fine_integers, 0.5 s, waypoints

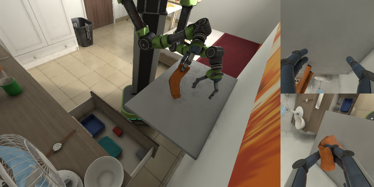R 493 139 1069, 41 -40 -82, -87 12 -48, 0, tips 0 -12 145, 12 2 147, -12 4 146. L 485 317 901, 33 -38 -87, 77 64 1, 100, tips 0 59 145, 12 -58 147, -12 -58 147. Base. Camera 1072 -115 1487, -68 6 -73, 1 100 7
49313,13862,106937,-18285,22938,-9141,0,0,-1247,14484,1151,224,14673,-1151,394,14596,48510,31669,90089,11209,24000,-2936,9971,0,5902,14549,1152,-5786,14690,-1152,-5770,14676,0,0,0

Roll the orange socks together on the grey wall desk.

53529,14328,104431,-17896,22743,-9454,59,0,965,13337,1152,-1634,13648,-1152,-1272,13724,48510,31680,90084,11208,24000,-2941,9972,0,5878,14551,1152,-5823,14685,-1151,-5755,14663,-8,-21,3
